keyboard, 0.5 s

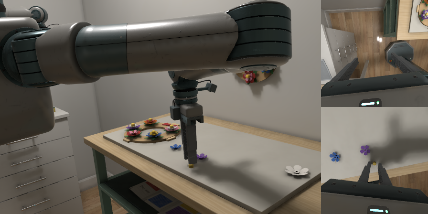R 54 354 814, 0 100 0, 26 0 -97, 27. L -522 127 1357, 0 100 0, 67 0 -74, 128. Base. Camera 401, -2 23 97, 100 9 0

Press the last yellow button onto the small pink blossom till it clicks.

R> f9 s1 x27
